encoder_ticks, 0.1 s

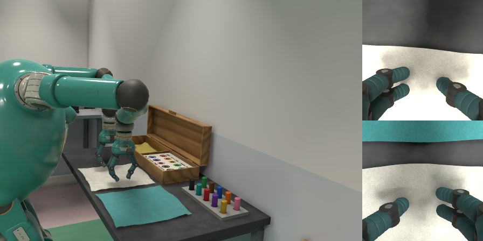R joints 87 75 -91 134 -103 69 81, 324 -220 36, -1 0 -100, -100 1 1, 32, tips 0 -25 146, 12 24 147, -12 24 147. L joints 104 25 -94 109 -94 69 105, 323 -48 36, -1 0 -100, 100 -2 -1, 31, tips 0 25 145, 12 -23 146, -12 -23 147. Torso joints 460. Base. Camera -88 -1377 508, 49 85 -19, 87 -48 6
3039,2905,1007,3576,873,2827,2968,32,0,-25,146,12,24,147,-12,24,147,3236,2336,975,3288,975,2836,3239,31,0,25,145,12,-23,146,-12,-23,147,460,0,0,2048

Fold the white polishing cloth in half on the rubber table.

3018,2894,1000,3567,846,2818,2974,32,0,-25,146,12,24,147,-12,24,147,3221,2327,962,3276,955,2825,3240,32,0,26,145,12,-24,147,-12,-24,147,460,0,0,2048
